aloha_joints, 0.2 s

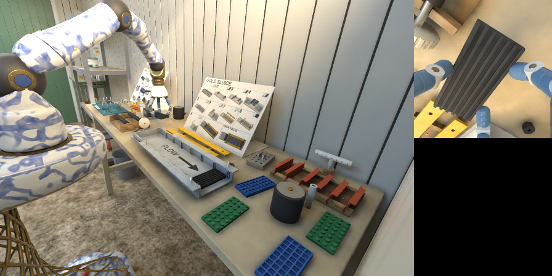R joints -14 52 23 76 -22 56 32, 562 268 74, 1 0 -100, 99 17 1, 67, tips 0 -45 147, 34 20 146, -34 20 146. Torso joints 579. Base. Camera 107 -655 348, 60 70 -38, 77 -64 4
[-0.250, 0.900, 0.409, 1.320, -0.388, 0.984, 0.560, 0.47, 0.000, -0.045, 0.147, 0.034, 0.020, 0.146, -0.034, 0.020, 0.146, 0.579, 0.000, 0.000, 0.000]

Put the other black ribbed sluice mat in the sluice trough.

[-0.160, 0.786, 0.451, 1.472, -0.385, 0.972, 0.427, 0.37, 0.000, -0.035, 0.145, 0.030, 0.012, 0.145, -0.031, 0.013, 0.145, 0.579, 0.000, 0.000, 0.000]
